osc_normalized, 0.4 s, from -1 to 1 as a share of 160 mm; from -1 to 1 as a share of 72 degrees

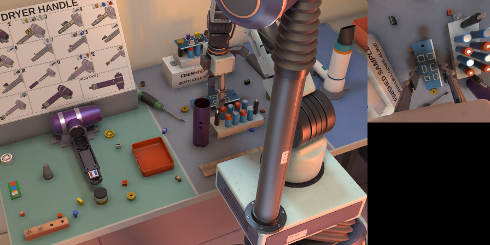R 507 -37 40, 1 0 -100, -100 2 -1, 55. Base. Camera -633 562 1125, 67 -29 -68, -39 -92 0

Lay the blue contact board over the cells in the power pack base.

[-0.113, -0.013, 0.415, 0.003, 0.005, 0.006, 0.33, 0.000, 0.000, 0.000]
